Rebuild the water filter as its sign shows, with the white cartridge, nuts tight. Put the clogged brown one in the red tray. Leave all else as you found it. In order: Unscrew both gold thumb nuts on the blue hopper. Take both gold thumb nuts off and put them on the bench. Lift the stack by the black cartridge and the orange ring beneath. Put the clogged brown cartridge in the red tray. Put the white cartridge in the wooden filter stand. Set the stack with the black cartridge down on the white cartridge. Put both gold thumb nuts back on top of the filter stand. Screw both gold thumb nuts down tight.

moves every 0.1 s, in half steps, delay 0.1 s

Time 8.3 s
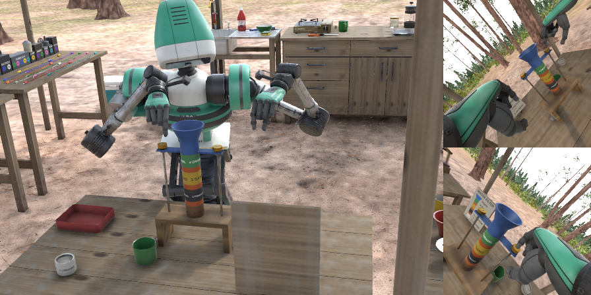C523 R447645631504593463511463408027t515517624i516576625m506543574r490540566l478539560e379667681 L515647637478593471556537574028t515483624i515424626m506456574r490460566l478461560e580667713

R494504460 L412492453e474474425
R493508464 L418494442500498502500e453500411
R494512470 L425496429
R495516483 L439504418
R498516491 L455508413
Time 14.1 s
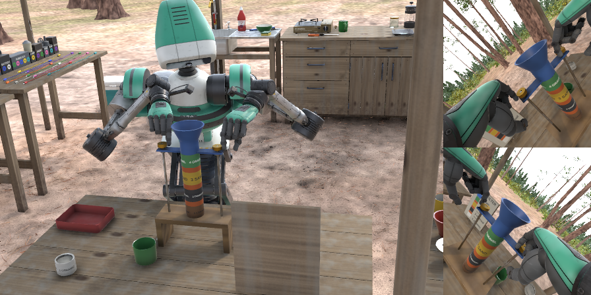C523 R448651630505593463511462408027t515517624i516574625m506543574r490540566l478539560e379672684 L496652615477593470556538574028t515483624i514424626m506456574r490460566l478461560e569667694

R454500497i499502500 L464500527i501500500
R457500481i498505500 L454502515
R472500470i498507500 L458500494i501496500
R493502464i498509501 L470500476i500494500
R521504470i499508501 L497504465
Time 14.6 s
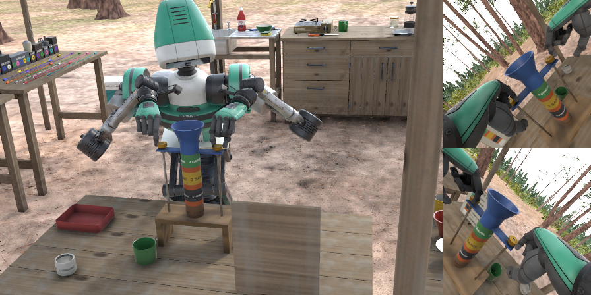C523 R439651626505593463511463408028t515517624i515577625m506543574r490540566l478539560e374673686 L486652617478593470556537574027t515483624i516425625m506456574r490460566l478461560e564668690

R540502484i500501500 L520504463
R548498504 L536500473
R547496520i502496500 L546498485i499503500
R530494533i502492500 L544496505i499505500
R506494540i502490500 L529494526i499507500e529492528
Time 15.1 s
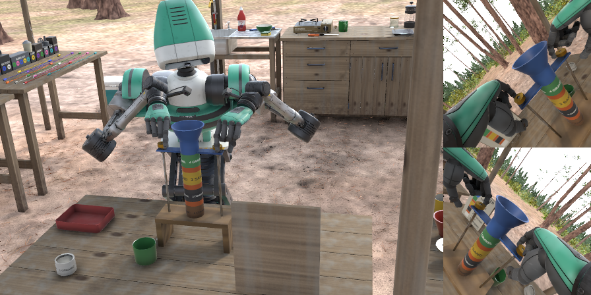C523 R449651626505593463511463408030t515517624i515581625m506543574r490540566l478539560e381671683 L494653611478593470556537574029t515483624i515421625m506456574r490460566l478461560e566667691

R477496532i501493500e477502512 L502494539
R458498516e466502516 L480498539i500502500
R454500497i499501500 L464500527i501499500
R455502481 L454500515
R472500468i498505500 L458500494
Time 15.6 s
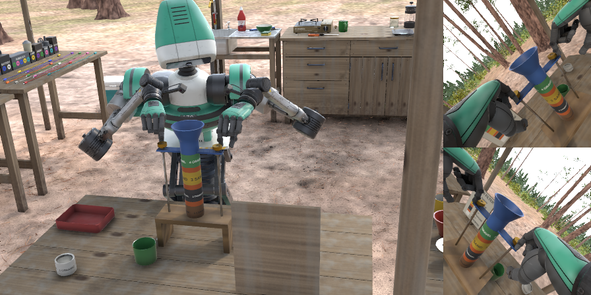C523 R441651630505593463512462408025t515517624i516571625m506543574r490540566l478539560e374673686 L490652619478593470556538574026t515483624i515428625m506457574r490460566l478461560e568666693

R494502460i498508500 L471502474i501494501
R525500460i499504500 L491502455i500497500
R540500465i500502500 L507500448
R531500480i501499500 L507500467
L502498490i500501500
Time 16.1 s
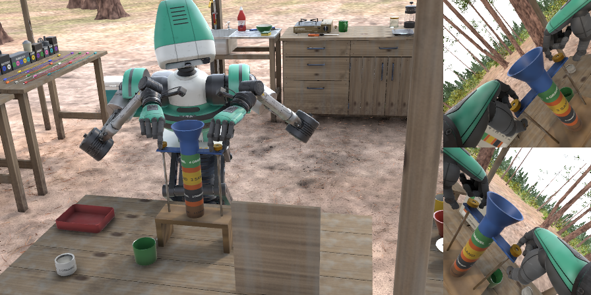C523 R445651621504593463511463408029t515517624i515578625m506543574r490540566l478539560e378671683 L487653609478593471556537574029t515483624i515422625m506456574r490460566l478461560e562667687

Li500501500
hold
hold
hold
hold
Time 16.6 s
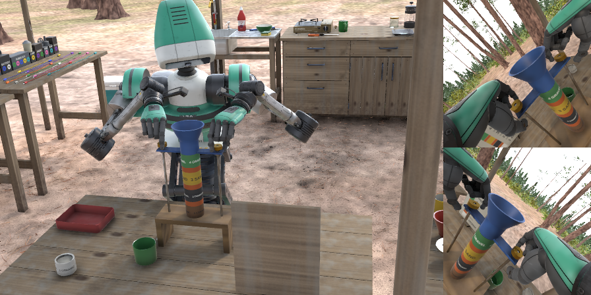C523 R445651621505593463511462408028t515517624i515577625m506543574r490540566l478539560e378671684 L487652609478593470556537574028t515483624i515423625m506456574r490460566l478461560e562667687

hold
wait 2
R516498522 L526500503
R528498541 L547500510
R523496546 L545498519
R504496542i500494500 L529496528i500503500
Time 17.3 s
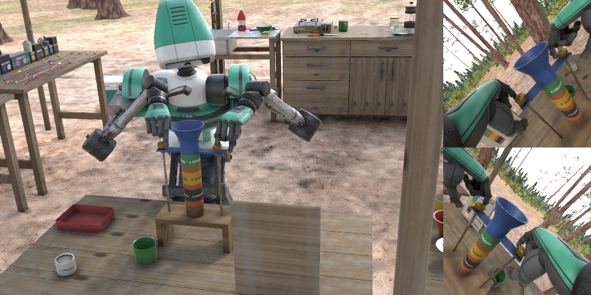C523 R449651627505593463511462408031t515517624i515582625m506543574r490540566l478539560e380671683 L494653611478593470556537574029t515483624i515421625m506456574r490460566l478461560e567666692

R477496530i500493500 L503496537i500503500
R458498516i499495500 L478498538i500503500
R450498496 L461498529
R453500480 L452500517
R472500470i499504500e482496507 L456500495i501496501
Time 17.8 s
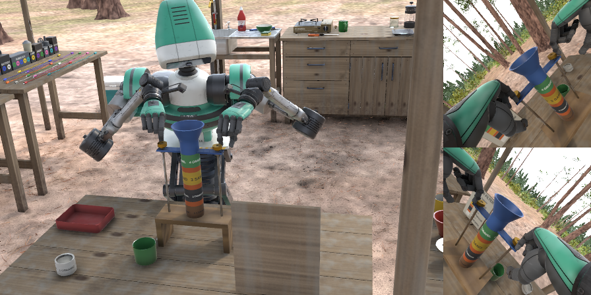C523 R441650630505593463512462408026t515517624i515572625m506543574r490540566l478539560e375673686 L490652619478593470556538574026t515483624i515428625m506457574r490460566l478461560e568666693

R495502464i499505500e496492497 L472502476
R522502472i500503500 L499502465i500498500
R540502486 L520502463
R548500504 L537500471
R549498520 L548498485
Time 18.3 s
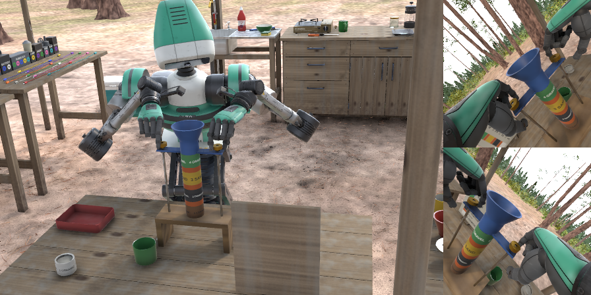C523 R444651624504593463510463408031t515517624i513583625m506543574r490540566l478539560e378671684 L489653611478593471557537574030t515483624i516420626m506456574r490460566l478461560e564667689

R534494534i503492500 L545496507i499504499
R508492540i502490500 L531494527i499506499
R479496534i501490500 L503494537i500505500
R458498518i500498500 L478498538i500502500
R450500496i499501500 L464500527i501500500
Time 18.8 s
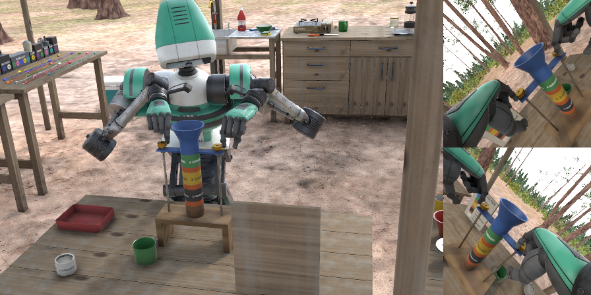C523 R446650631505593462512462408026t515517624i517573625m506543574r490540566l478539560e378672684 L495652617478593470556538574027t515483624i514426625m506457574r490460566l478461560e569666695

R455502481i498504500 L454500515
R472502470i498505500 L458500494i501496501
R495500462i498507500 L472500476i500495501
R523502470i500502500 L499502465
R540502486 L520502463
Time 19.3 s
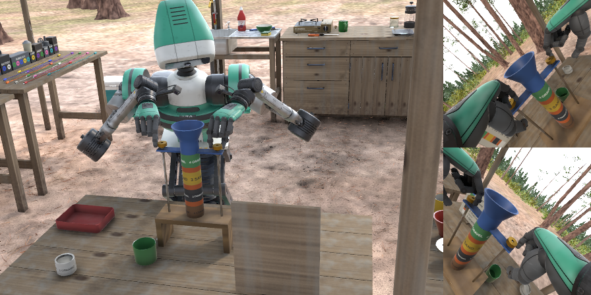C523 R441651624505593463511463408028t515517624i514578625m506543574r490540566l478539560e376672685 L486652615478593470556537574028t515483624i516423625m506456574r490460566l478461560e564667689

R544500507 L536500473i499500500
R544498525i502496500 L546498485
R529496539i502491500 L544496505i499505500
R509494547i502487500 L531496527i499507499
R479494543i501487499e478502510 L504494540
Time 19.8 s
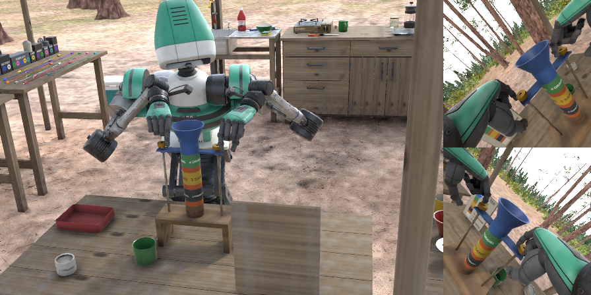C523 R449651629504593463512463408029t515517624i516579626m506543574r490540566l478539560e381672683 L496652612477593470556537574028t515483624i515423625m506456574r490460566l478461560e568666693

R457496530i500492499 L478496538i500501500
R447500497i499501500 L462498527
R453502470i499504500 L454502515i501496501
R478500457 L460502494i501495501
R508500459i500502500 L474500476i501493501
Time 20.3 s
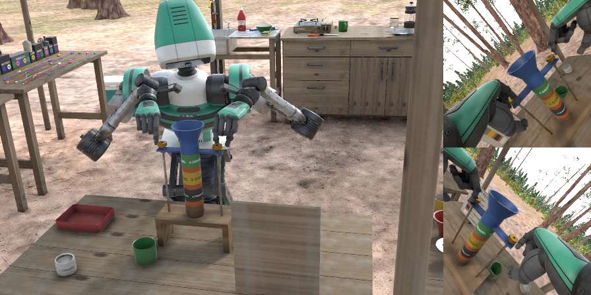C523 R438650628505593463511463408028t515517624i515576625m506543574r490540566l478539560e373673687 L488652618478593470556538574027t515483624i515425625m506456574r490460566l478461560e566667691

R530502475 L497502467i500497500
R540502494 L520502463
R545500511 L536500475
R545498521 L547498491i498502500
R532496535i503489500 L547496512
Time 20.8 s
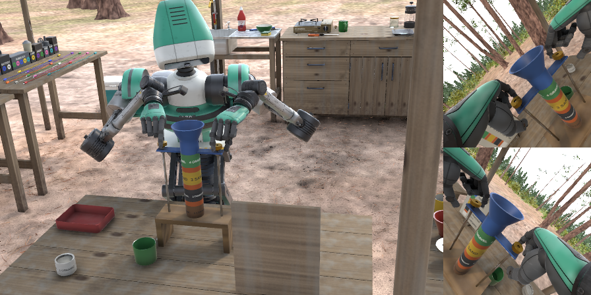C523 R447651625505593463511463408033t515517624i514587625m506543574r490540566l478539560e380672683 L492652611478593470556537574031t515483624i515417626m506456574r490460566l478461560e565666690

R507494544i502486500 L532494531i499508499
R477496540i500490500 L507494544i501508499e528492532
R458498528i499498500 L486498546i501502500
R449500498i499503500 L461502531i501499500
R455502468 L447502508
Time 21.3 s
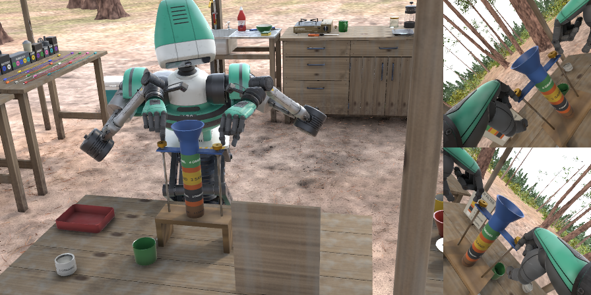C523 R443650633505593462511462408026t515517624i516573625m506543574r490540566l478539560e377673685 L494652620478593470556538574028t515483624i515424625m506456574r490460566l478461560e571665697

R480502457 L457500481i500499500
R509500457 L479500465
R532498462 L505500464
R541498470 L524502472
R528498483 L539500477
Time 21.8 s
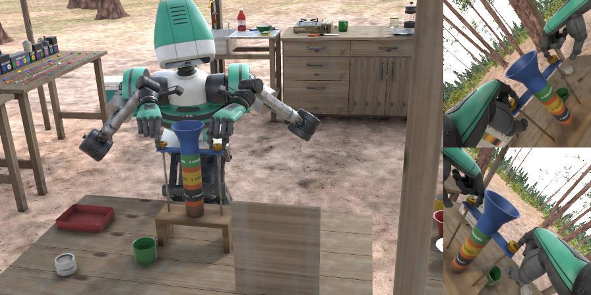C523 R443650622505593463511463408028t515517624i515577625m506543574r490540566l478539560e378672684 L487652614477593471557537573030t515483624i517420626m506456574r490460566l478461560e565666690

R513500495 L548498483
L542498506i499510500
L529496528i500511500
L509496545i500507500
R498498502 L489500545i500503500
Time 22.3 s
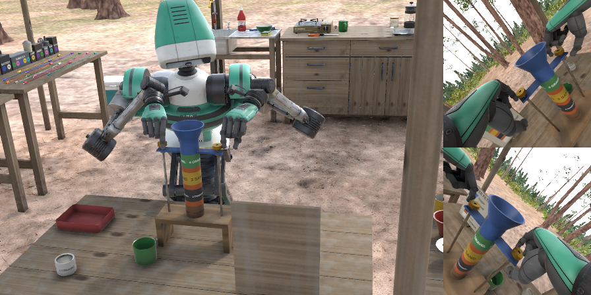C523 R445650621505593463511462408028t515517624i515577625m506543574r490540566l478539560e379671683 L496652616477593470556538574027t515483624i515425625m506456574r490460566l478461560e570665696

L463500529i501499500
L447500510i501497500
L456500485
L477498463
L496498452
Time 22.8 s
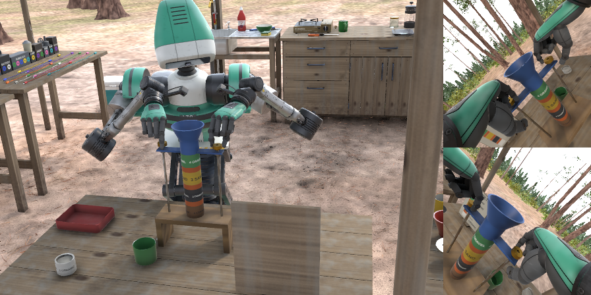C523 R445650621505593463511462408028t515517624i515577625m506543574r490540566l478539560e379671683 L486652616478593470556537574028t515483624i516424625m506456574r490460566l478461560e565666690

L506500452
L506500469i499500500
hold
hold
hold
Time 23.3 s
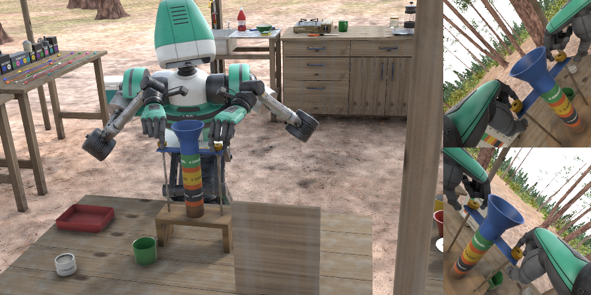C523 R445650621505593463511462408028t515517624i515577625m506543574r490540566l478539560e379671683 L487652610478593470556537574028t515483624i515423625m506456574r490460566l478461560e562666687

hold
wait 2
R500498500504504499500t500501500 L500496500503504496500t500499500i501501500
R500496498510508500500t501510499i501491499m500500499r500500499l500500499 L498494498507508493500t500490499i501510499m500500499r500499499l501500499
R501494496518512500500t500502500i500498500m500500499r501500500l501500500 L496494497513512488500t500498500i500502500m499500500r500499500l501500500
R501494494525516499500t500507499i500493499r500500499 L499494496518518483500t500493499i500507499m500500499l500500499
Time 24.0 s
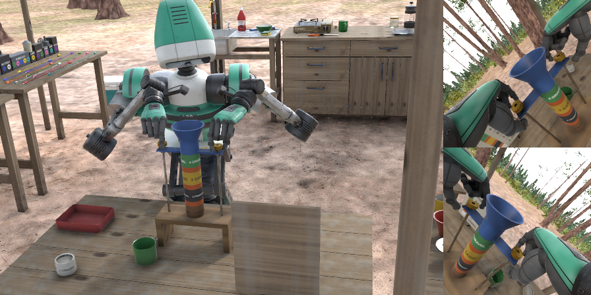C523 R445650621503595468507467406022t516522624i516573625m506543574r490540566l478539559e383669681 L487651609480595474560533573021t515478624i516428625m506456574r490460566l479461560e560663684

R501492494527520499500t501516496i502483496m500500497r500500497l501500498e531462476 L499490496518520481500t500502500i500498500m500500501
R501490494527520499500t502524494i503477494e523452476 L497490495518520481500i500499500
R503490496527520499500t499494502i499504501m500500501r500500501l500500501e517446479 L495492497518520481500
R502490498524518501500t499488503i498507502l500500502e509442484 L495490497518520483500l501500501
R502490500518514500500t499485502i498508501e500446490 L498492500513514486500
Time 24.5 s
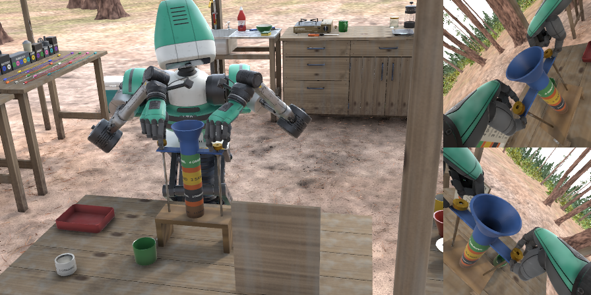C523 R445649620501600492489492401013t515528623i516569625m506543572r490540565l479539559e389656675 L487650608494600494577509564022t515479624i515427625m506457575r490459566l478461559e550654675

R500494500512510500500t500493500i499504500e495458495 L498494502510510492500
R498498498506506499500t500499500i500500499m500500501 L498498500505504495500
Rt500502500
L500500500500500500500
hold
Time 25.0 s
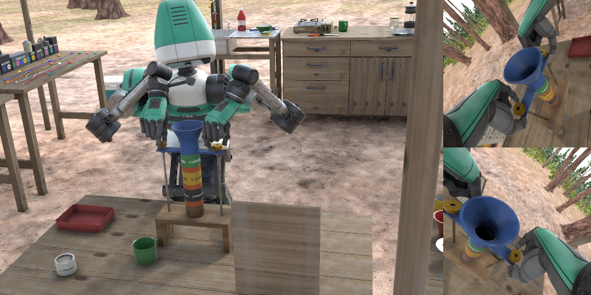C523 R445648620501600500483500402024t515520625i515574625m506543574r490540566l479539560e388651675 L486649608500600500581500559022t515479624i515427625m506456575r490459566l479461560e548652673

hold
hold
Rt500505500i500496501 Lt500496500i500504500
hold
Rt500505500i500496500
Rt500505500i500493500 Lt500497500i500504500
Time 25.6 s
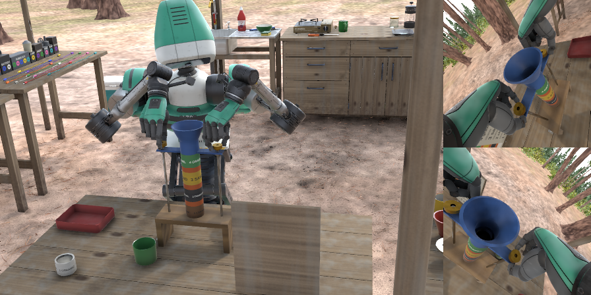C523 R445648620501600500483500402018t515524625i515571626m506543574r490540566l479539560e388651675 L486649608500600500581500559017t515475624i516430625m506456575r490459566l479461560e548652673

Rt500505500i500493500 Li499504500
Rt500505500i500494500 Lt499497500
Rt500501499i500496499 Li500499500
Rt500507498i501491497m500500499r500500499l500500499 Lt500497500
Rt501514496i502484495m500500497r500500497l500500497 Li501505499m500500499l500500499
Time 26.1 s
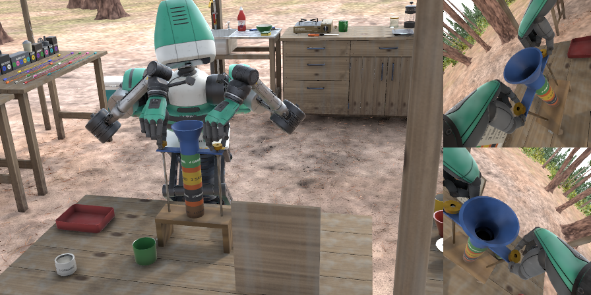C523 R445648620501600500483500402013t515527624i515567626m506543574r490540566l479539560e388651675 L486649608500600500581500559014t515473624i515431625m506456575r490459566l479461560e548652673

Rt501518495i503481494l501500497 Lt501492498i501512497m500500497r500500497l500500498
Rm500500497r500500497 Lt501486496i502518495l500500497
Rm500500497r500500497l501501497 Lt501484495m500500497r500500497
Rm500500497 Lm500500497r500500497l501500497
Rt502517495m500500497r500500497 Li502516496m500500497r500500497
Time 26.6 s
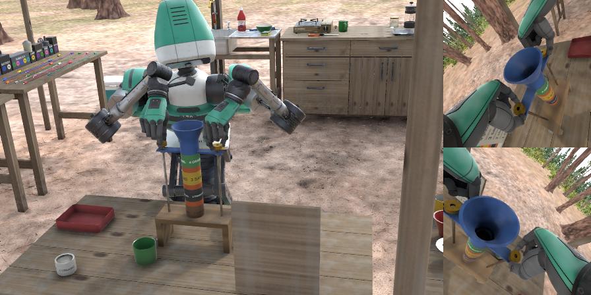C523 R445648620501600500483500402011t515528624i515566625m507543569r490540561l479540555e388651675 L486649608500600500581500559011t515471624i515434625m506456571r490459563l479461557e548652673

Rm500500497r500500497l500500498 Lm500500497r500500497l501499498
Lm500500497r500500497l500500498
Rm500500497r500501497l500500498 L502496502
R502494502e494486501 L502494502i503517495m500500497r500499497l500500498
R502494502500482500500m500500497l500501498e473474505 L500494502500482500500
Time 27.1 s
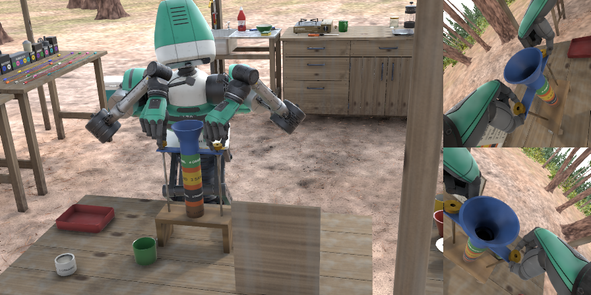C523 R445648620501600500483500402011t515528624i515566625m507544565r491541557l479540552e387650675 L486649608500600500581500559011t515471624i515433626m507456566r490459559l479460553e548652673

R500496502500450502500e446476513 L500496502500450500500m500500497l500499498
R500498502500428500500m500501498r499501499 L500500502500428500500
R500498502500422498500 L500498500500422500500t502486496m500499498r499499499l500499499
R500494502500438498500 L502496500500438500500
R500488502498470500500m500501500r500502499l500501500 L502490502500470500500
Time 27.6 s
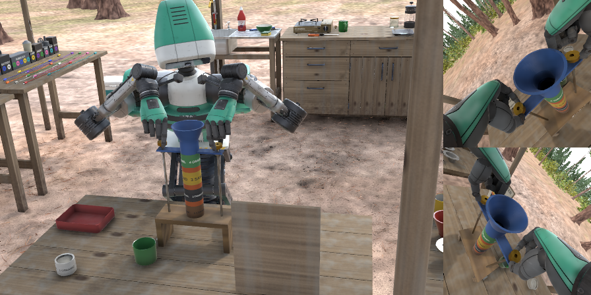C523 R445647620500600500538500407012t515529624i515566625m507544563r490542556l478541551e378649678 L486648608499600500537500593012t515471624i516434626m507455563r490458557l478459551e549651673

R502482502 L502480502
R502474502500500500500 L502472502r500499499l500499500
R500476502 L500476502
L500488502
hold
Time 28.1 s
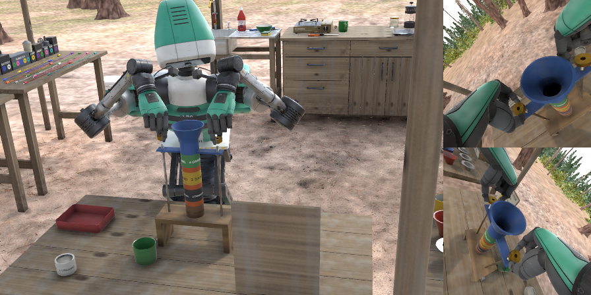C523 R445642620500600500541500409012t515528624i515566625m507545563r490543555l478542551e378647677 L487644609500600500534500594012t515471624i516434626m506455563r490457556l478458551e547648672

hold
R500498500 L500498500
R493498505500504500500 L508498500500502500500
R481496512500510500500 L524498501500506500500
R461496523500518500500e467500514 L549498500500510500500
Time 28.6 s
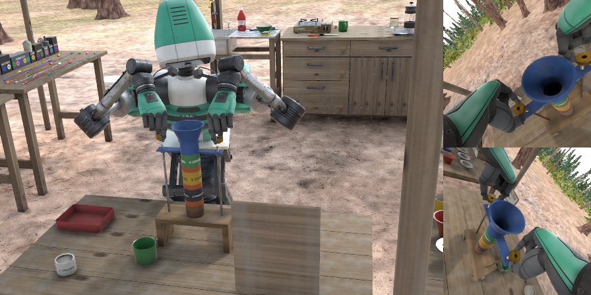C523 R443642621500600500538500407012t515528624i515566625m507545563r490543555l478542551e377647678 L489644608500600500536500593012t515471624i516434626m506455563r490457556l478458551e549648673

R442494533500526500500e444490525 L576496499500516500500
R433500537500532500500e432478535 L588506500500518500500
R433510537500534500500e433478539 L586526499500518500500
R440530533502530500500e441500539 L570550498500512500500t503485496
R450556526502524500500 L549572498500500500500
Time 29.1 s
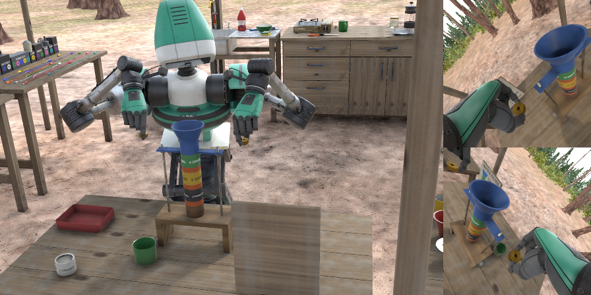C523 R427645630501600499511499401012t515528624i515566625m507545563r490543555l478542551e360645687 L510649608500600500549500587012t515471624i516434626m506455563r490457556l478458551e561653682

R463576519502516500500 L529586498500492500500e538534543
R477590512500508500500 L515594499500490500500e532532541
R486596509500506502500 L510594500500490500500
R491598506 L510592500500490500500
R491600504502504500500 L511594498500492500500
